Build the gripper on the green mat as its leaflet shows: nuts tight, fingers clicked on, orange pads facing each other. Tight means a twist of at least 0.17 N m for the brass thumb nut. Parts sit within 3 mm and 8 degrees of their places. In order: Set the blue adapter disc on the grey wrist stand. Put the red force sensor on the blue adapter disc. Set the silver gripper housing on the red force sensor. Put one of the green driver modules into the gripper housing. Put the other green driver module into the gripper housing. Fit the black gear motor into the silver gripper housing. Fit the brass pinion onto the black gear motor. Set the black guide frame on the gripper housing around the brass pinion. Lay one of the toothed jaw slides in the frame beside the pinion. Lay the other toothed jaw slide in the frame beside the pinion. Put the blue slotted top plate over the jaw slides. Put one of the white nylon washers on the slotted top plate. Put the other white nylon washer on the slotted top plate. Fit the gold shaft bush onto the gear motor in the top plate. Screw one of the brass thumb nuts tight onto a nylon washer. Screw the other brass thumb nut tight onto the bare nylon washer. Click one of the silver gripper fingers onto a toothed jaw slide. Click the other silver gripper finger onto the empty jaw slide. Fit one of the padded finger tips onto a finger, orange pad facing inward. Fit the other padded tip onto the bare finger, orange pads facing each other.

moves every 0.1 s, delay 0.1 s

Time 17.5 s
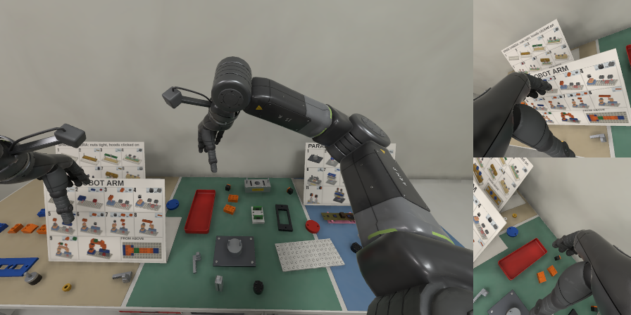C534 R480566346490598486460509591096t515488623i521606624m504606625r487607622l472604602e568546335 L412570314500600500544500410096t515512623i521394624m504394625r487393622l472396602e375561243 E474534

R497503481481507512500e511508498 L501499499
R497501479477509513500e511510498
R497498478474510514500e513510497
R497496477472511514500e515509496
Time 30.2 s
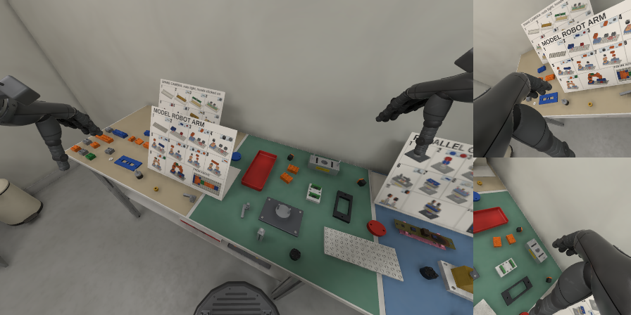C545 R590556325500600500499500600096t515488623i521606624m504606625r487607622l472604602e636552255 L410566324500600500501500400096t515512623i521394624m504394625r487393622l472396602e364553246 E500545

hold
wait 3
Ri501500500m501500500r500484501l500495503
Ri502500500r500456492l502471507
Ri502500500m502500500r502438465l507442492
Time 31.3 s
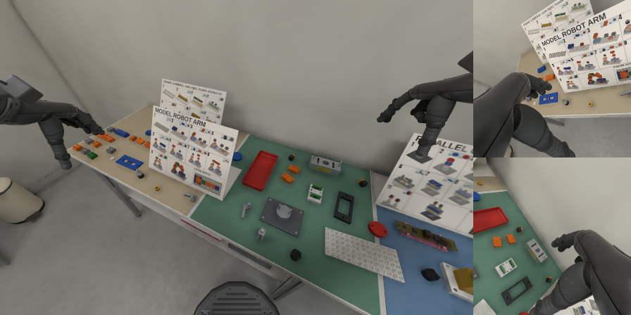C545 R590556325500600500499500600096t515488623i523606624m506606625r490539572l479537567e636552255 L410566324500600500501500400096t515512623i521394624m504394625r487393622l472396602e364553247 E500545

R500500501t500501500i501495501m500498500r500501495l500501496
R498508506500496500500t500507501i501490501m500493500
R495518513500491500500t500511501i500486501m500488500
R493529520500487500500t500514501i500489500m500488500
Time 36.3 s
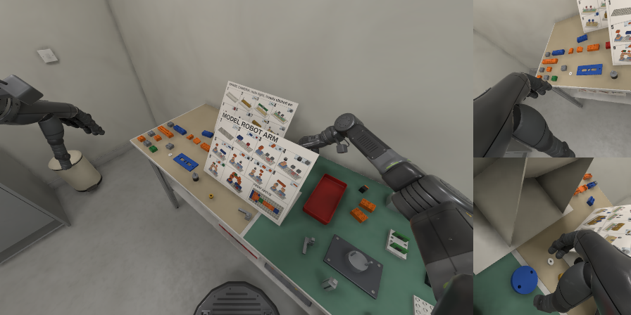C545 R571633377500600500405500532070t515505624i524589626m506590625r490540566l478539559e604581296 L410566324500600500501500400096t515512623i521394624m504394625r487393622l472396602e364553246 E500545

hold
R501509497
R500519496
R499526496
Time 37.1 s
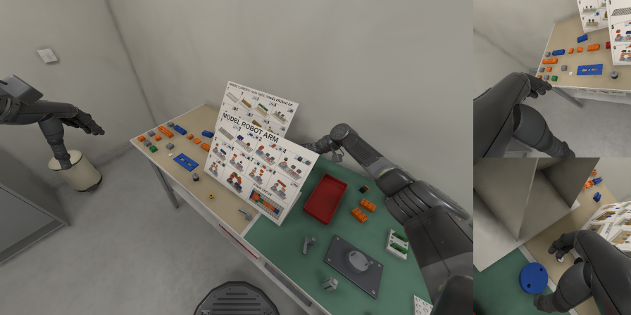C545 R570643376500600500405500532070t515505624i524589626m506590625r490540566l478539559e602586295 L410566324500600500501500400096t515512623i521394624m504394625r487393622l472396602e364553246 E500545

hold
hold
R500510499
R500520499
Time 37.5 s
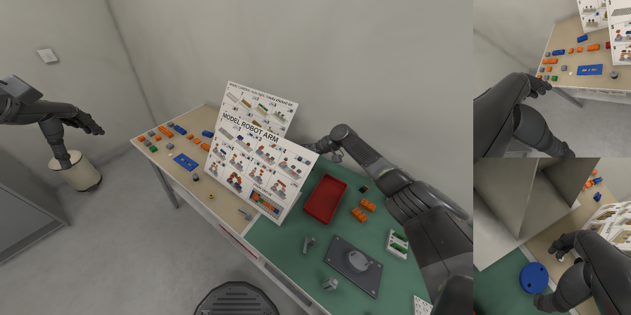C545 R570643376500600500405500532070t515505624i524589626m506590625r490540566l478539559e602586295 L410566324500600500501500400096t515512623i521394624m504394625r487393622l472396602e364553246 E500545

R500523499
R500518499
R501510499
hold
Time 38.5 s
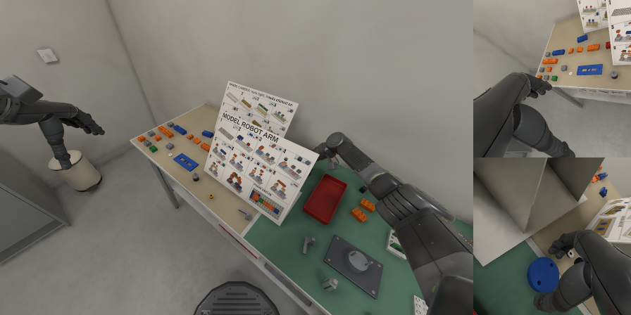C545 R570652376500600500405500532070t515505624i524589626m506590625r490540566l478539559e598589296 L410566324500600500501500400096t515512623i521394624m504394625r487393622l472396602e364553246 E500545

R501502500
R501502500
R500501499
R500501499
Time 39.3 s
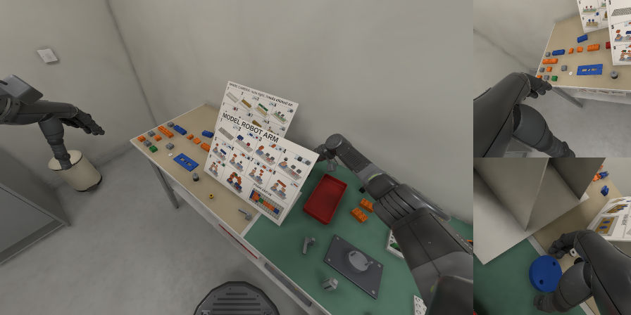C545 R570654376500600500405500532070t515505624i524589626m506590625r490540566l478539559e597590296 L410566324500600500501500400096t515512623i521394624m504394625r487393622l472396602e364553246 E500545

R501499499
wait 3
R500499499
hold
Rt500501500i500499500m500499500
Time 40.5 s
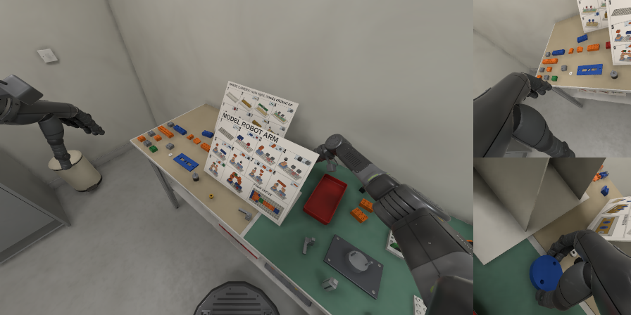C545 R570654376500600500405500532053t515513625i524581626m506580625r490540566l478539559e597590296 L410566324500600500501500400096t515512623i521394624m504394625r487393622l472396602e364553246 E500545

Rt501520497i499493499m500494498r500500497l501500497
Rt502529494i499488498m500489497
Rt502526495m500488497r500500497l501500497
Rt502528494i499483498m500484497r500500497l501501498
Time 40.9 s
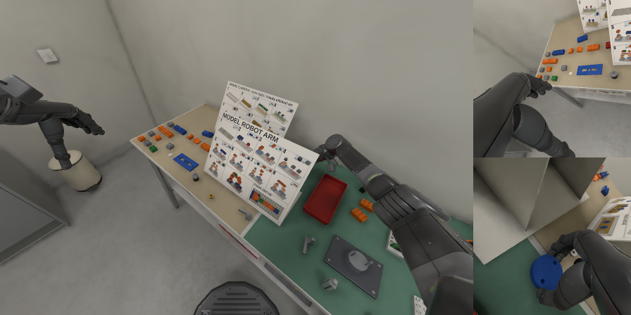C545 R570654376500600500405500532051t515515624i524581625m506581625r490540563l479539557e597590296 L410566324500600500501500400096t515512623i521394624m504394625r487393622l472396602e364553246 E500545

Ri498483498l501501498
Rt503529494r500500497l500500498
Rt503529493l500500498
Ri498485498r500501497l500500498
hold
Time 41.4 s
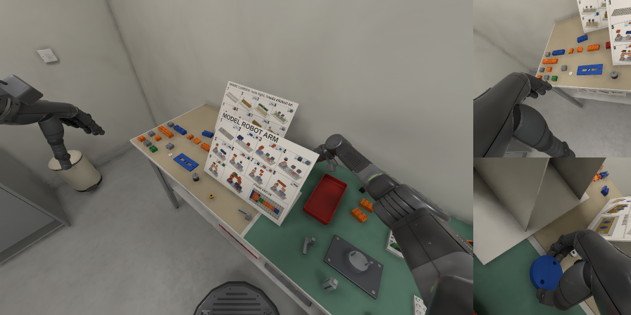C545 R570654376500600500405500532050t515514624i524580625m506579625r490540560l479540553e597590296 L410566324500600500501500400096t515512623i521394624m504394625r487393622l472396602e364553246 E500545

Rr500501498l500501498
hold
Rr500501498
R500498499
R500493499
R501486499m500485496r499502499l500501500
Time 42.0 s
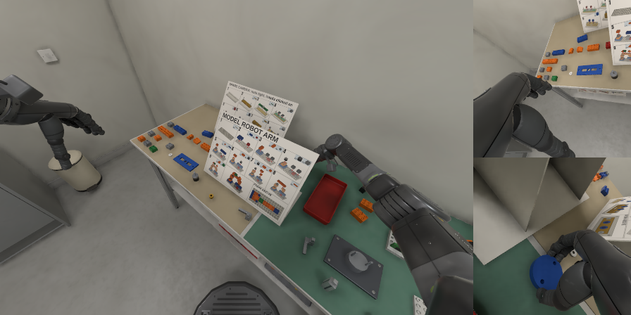C545 R570654376500600500405500532050t515515624i524580625m506579625r490542556l478541551e597590296 L410566324500600500501500400096t515512623i521394624m504394625r487393622l472396602e364553246 E500545

R501479500500499500500
R501474500500497500500
R500471499500493501500
R500470499500489501500
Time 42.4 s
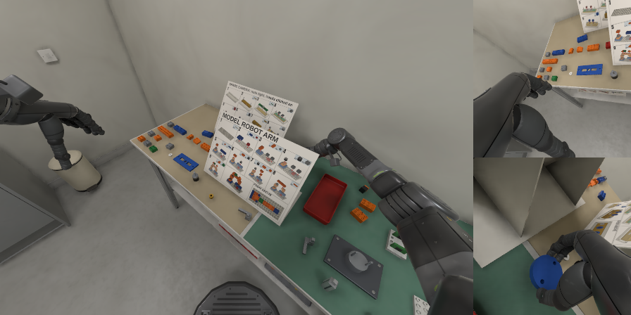C545 R570646376500600500405500530050t515515624i524580625m506579625r490543556l478542551e599588296 L410566324500600500501500400096t515512623i521394624m504394625r487393622l472396602e364553246 E500545

R500472499500487500500
R500474500500487500500
R500477499500489500500
R500481499500491500500
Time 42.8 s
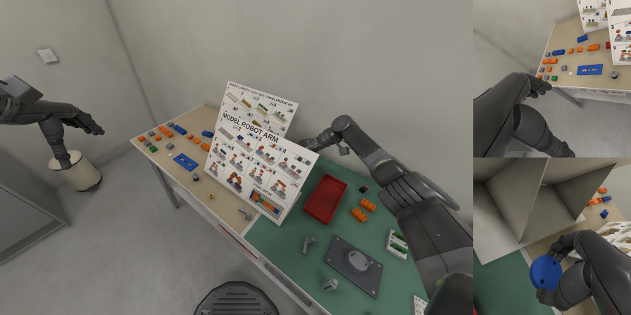C545 R570636376500600500401500513050t515515624i524580625m506579625r490543556l478542551e598583299 L410566324500600500501500400096t515512623i521394624m504394625r487393622l472396602e364553246 E500545

hold
R501495499
hold
hold
hold
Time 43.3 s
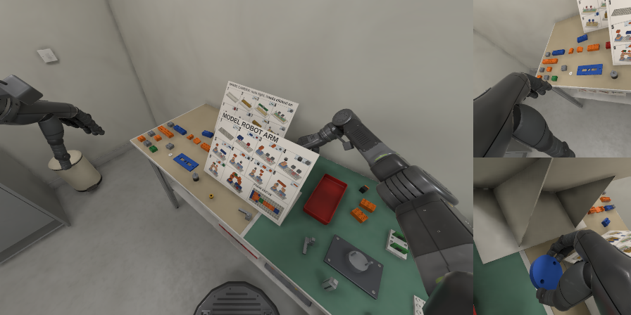C545 R570632376500600500400500508050t515515624i524580625m506579625r490543556l478542551e597580301 L410566324500600500501500400096t515512623i521394624m504394625r487393622l472396602e364553246 E500545

R500499499 B500500494
B500500481
B500500463
B500500449
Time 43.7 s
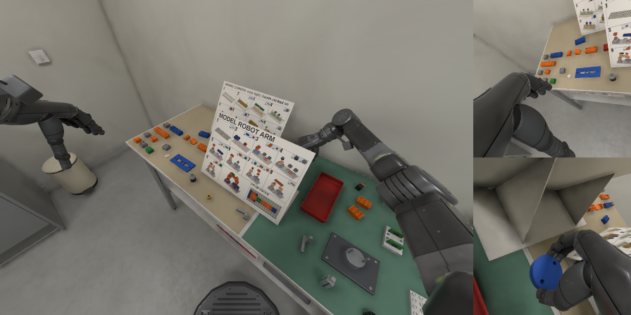C545 R570632376500600500400500508050t515515624i524580625m506579625r490543556l478542551e596580303 L410566324500600500501500400096t515512623i521394624m504394625r487393622l472396602e364553245 E500545

B500500438
B501500433
B501500433
B500500439
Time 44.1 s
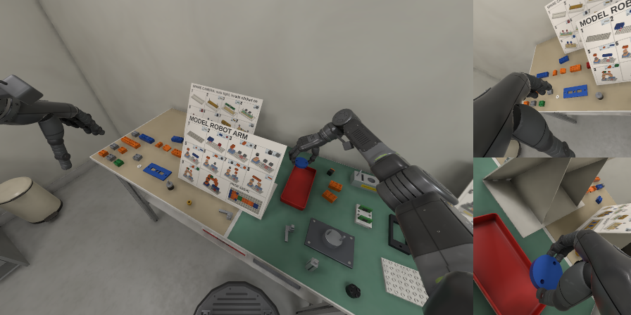C545 R570632376500600500400500508050t515515624i524580625m506579625r490543556l478542551e595580304 L410566324500600500501500400096t515512623i521394624m504394625r487393622l472396602e364553243 E500545

B500500448
B500501464
B500501481
hold
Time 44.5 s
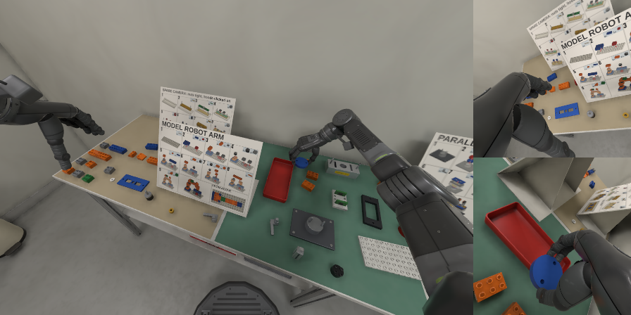C545 R570632376500600500400500508050t515515624i524580625m506579625r490543556l478542551e596580302 L410566324500600500501500400096t515512623i521394624m504394625r487393622l472396602e364553245 E500545

hold
hold
hold
hold
R501498493
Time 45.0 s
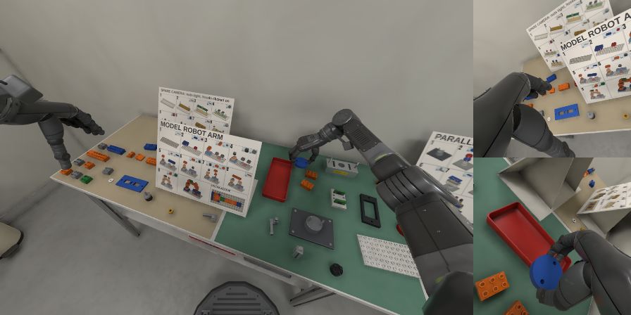C545 R570632376500600500400500508050t515515624i524580625m506579625r490543556l478542551e597580301 L410566324500600500501500400096t515512623i521394624m504394625r487393622l472396602e364553246 E500545

R500497486
R501497478
R501497472
R501497465
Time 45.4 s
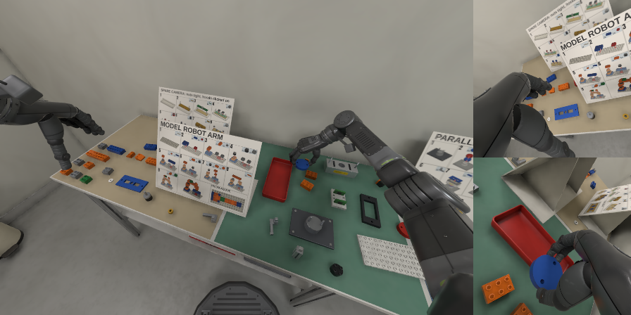C545 R570632371500600500400500508050t515515624i524580625m506579625r490543556l478542551e602582297 L410566324500600500501500400096t515512623i521394624m504394625r487393622l472396602e364553246 E500545

R500495459
R500495452
R500494447e535498458
R500494444e534492457
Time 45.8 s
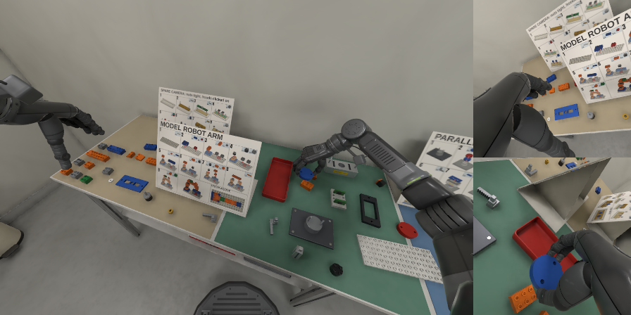C545 R570631356500600501400500508050t515515624i524580625m506579625r490543556l478542551e614585284 L410566324500600500501500400096t515512623i521394624m504394625r487393622l472396602e364553246 E500545

R500494445e531488457
R500495445e528485457
R500495446
R500495449
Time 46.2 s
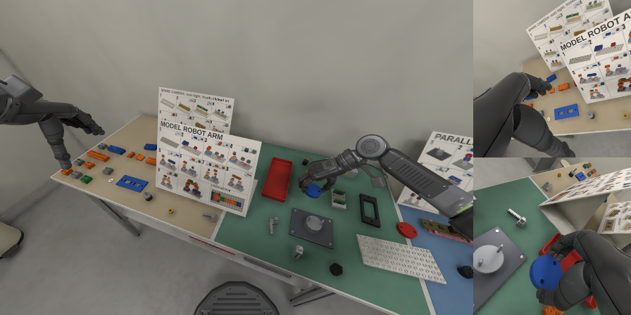C545 R570629335500600501400500508050t515515624i524580625m506579625r490543556l478542551e627581267 L410566324500600500501500400096t515512623i521394624m504394625r487393622l472396602e364553247 E500545

R500498456
R500506468
R500513481
R500512491
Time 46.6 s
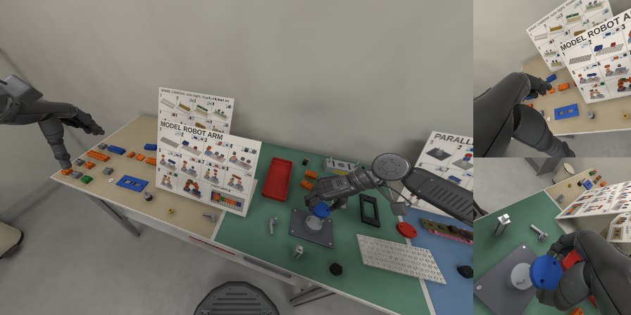C545 R570629318500600501400500508050t515515624i524580625m506579625r490543556l478542551e634573254 L410566324500600500501500400096t515512623i521394624m504394625r487393622l472396602e364553247 E500545

R501506497
R500502500
hold
hold
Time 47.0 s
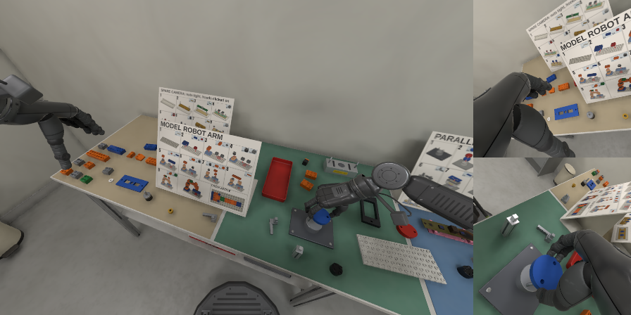C545 R570632315500600500400500508050t515515624i524580625m506579625r490543556l478542551e635573252 L410566324500600500501500400096t515512623i521394624m504394625r487393622l472396602e364553247 E500545

hold
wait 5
R500501501
R500503501
R499505501
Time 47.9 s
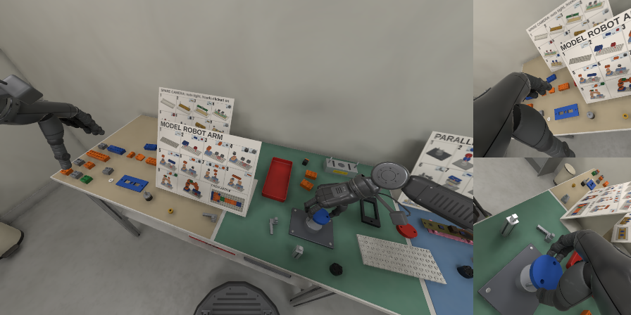C545 R570632316500600500400500508050t515515624i524580625m506579625r490543556l478542551e634573252 L410566324500600500501500400096t515512623i521394624m504394625r487393622l472396602e364553247 E500545

R499505500500501500500
R499505500
R500505500
R500506500
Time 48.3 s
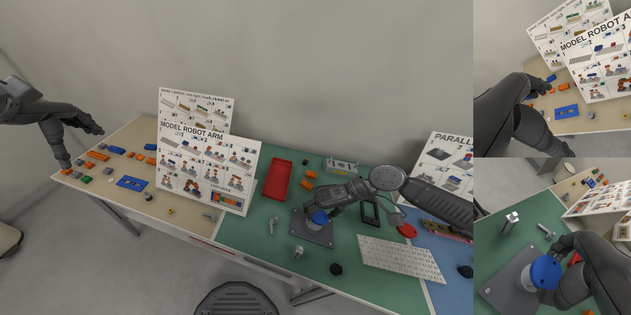C545 R570635316500600500400500508050t515515624i524580625m506579625r490543556l478542551e634574253 L410566324500600500501500400096t515512623i521394624m504394625r487393622l472396602e364553247 E500545

R500506500
R500506500
R500505500
R500505501
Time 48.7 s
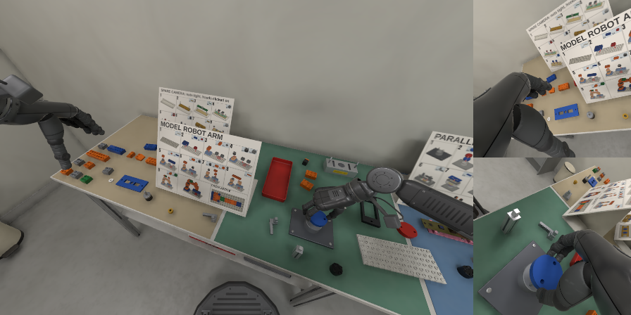C545 R570637316500600500400500508050t515515624i524580625m506579625r490543556l478542551e634575253 L410566324500600500501500400096t515512623i521394624m504394625r487393622l472396602e364553247 E500545

R500505501
R501506500
R501506500
R500506500
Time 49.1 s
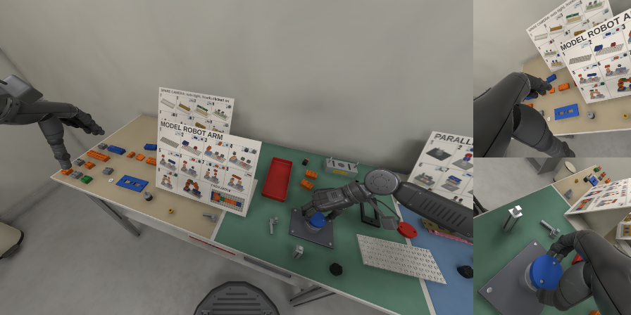C545 R570640316500600500400500508050t515515624i524580625m506579625r490543556l478542551e634576253 L410566324500600500501500400096t515512623i521394624m504394625r487393622l472396602e364553247 E500545

R500506500
R500506500
R500505500
R500505501
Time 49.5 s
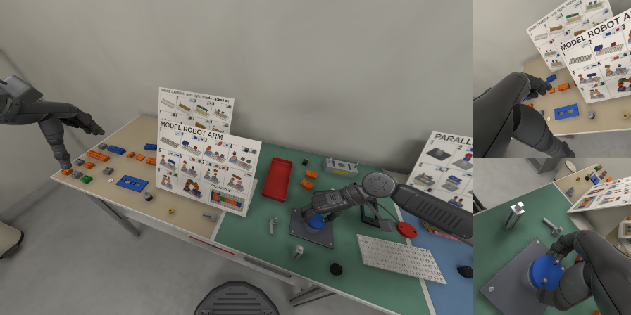C545 R570642316500600500400500508050t515515624i524580625m506579625r490543556l478542551e633577253 L410566324500600500501500400096t515512623i521394624m504394625r487393622l472396602e364553247 E500545

R500505501
R500504500
hold
hold
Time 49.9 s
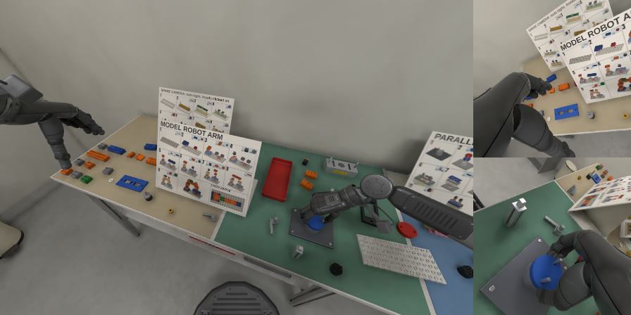C545 R570644316500600500400500508050t515515624i524580625m506579625r490543556l478542551e633578253 L410566324500600500501500400096t515512623i521394624m504394625r487393622l472396602e364553247 E500545

Rt501519497i499489499m500490498
Rt500505500i500498500m500498500
Rt500499500i500501500m500501500
Rt500499500i500502500m500501500
Rt500499500i500502500m500502500
Rt500498500i500502500m500502500
Rt500493500i500506500m500507500r500499502l500499501
Rm500507500r501496503l500500503
Ri499503500m500504500r500499505l500499503
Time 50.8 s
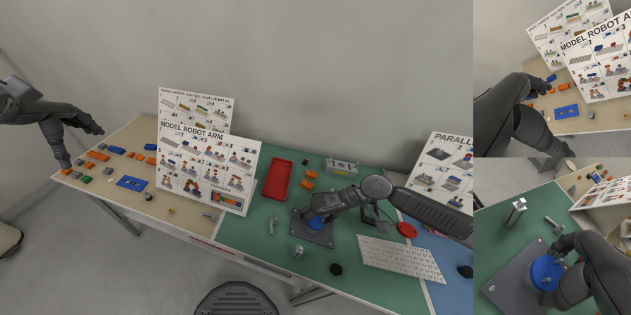C545 R570644316500600500400500508059t515510624i524585626m506584626r490543556l478542551e633578253 L410566324500600500501500400096t515512623i521394624m504394625r487393622l472396602e364553247 E500545

Rt500499500r500499503l501498506
R500497501m500499500r500501505
R501488502r500499505l500500503
R502480506500502500500l500500502
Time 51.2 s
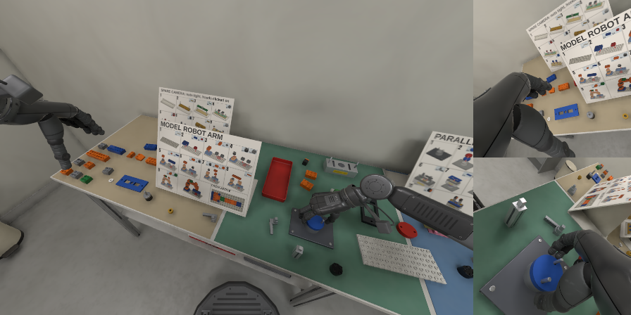C545 R570644316500600500400500508067t515506624i523588626m506588626r490541561l478539557e633578253 L410566324500600500501500400096t515512623i521394624m504394625r487393622l472396602e364553247 E500545

R505480519500507500500r500500502
R508486531500512500500t500499500i500501500m500501500r500500501
R510493541500515500500r500500501l501500501
R511497543500516500500
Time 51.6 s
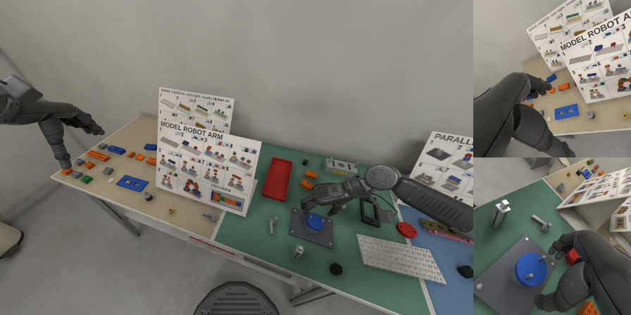C545 R571638322500600500401500517067t515506624i523588626m506588626r490540565l478539559e633577255 L410566324500600500501500400096t515512623i521394624m504394625r487393622l472396602e364553247 E500545

R510499539500514500500e492507518
R508500530500511500500
R504500516
hold
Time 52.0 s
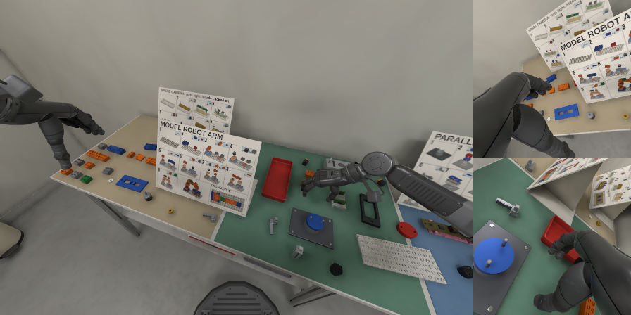C545 R575637337499600500406500535068t515505624i523589626m506588626r490540566l479539560e629580262 L410566324500600500501500400096t515512623i521394624m504394625r487393622l472396602e364553247 E500545

R501499500
hold
hold
hold
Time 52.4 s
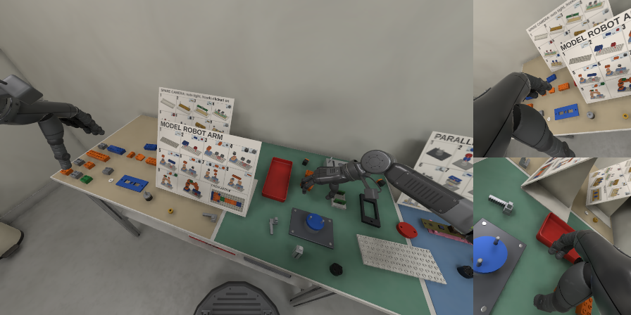C545 R575637339500600500407500536068t515505624i523589626m506588626r490540566l479539560e629581262 L410566324500600500501500400096t515512623i521394624m504394625r487393622l472396602e364553247 E500545

B500498498
B498491488
B495479471
B492467454
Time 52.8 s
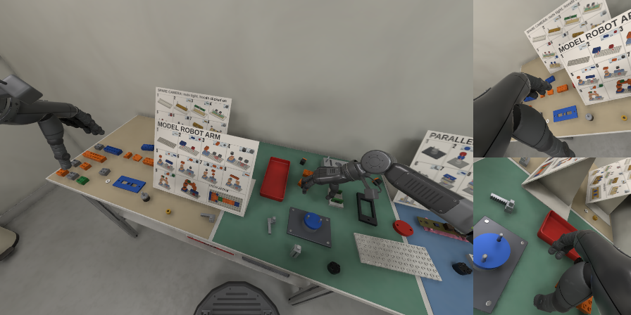C545 R576637338500600500407500536068t515505624i523589626m506588626r490540566l479539560e630581263 L411567324501600500501500400096t515512623i521394624m504394625r487393622l472396602e365553245 E500545

B489457442
B488451436
B487450434
B488453437
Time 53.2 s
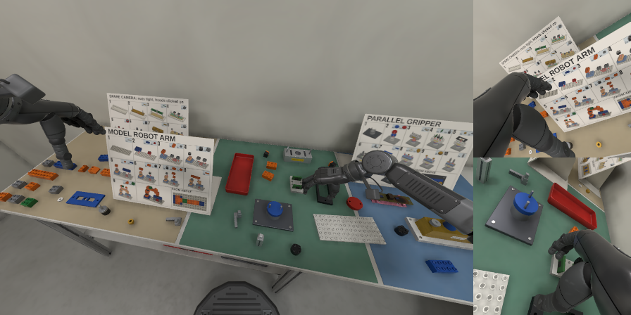C545 R576637338499600500407500536068t515505624i523589626m506588626r490540566l479539560e625581265 L411566324500600500500500400096t515512623i521394624m504394625r487393622l472396602e361553244 E500545

B490461447
B493472461
B496485478
R495498501500500499500
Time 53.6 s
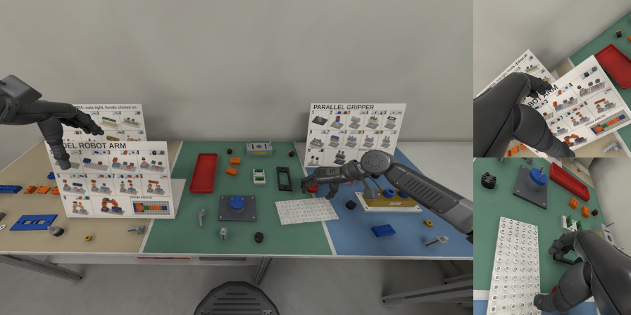C545 R574637339499600500407499536068t515505624i523589626m506588626r490540566l479539560e626581264 L409566324499600500501500400096t515512623i521394624m504394625r487393622l472396602e361553246 E500545

hold
hold
hold
hold
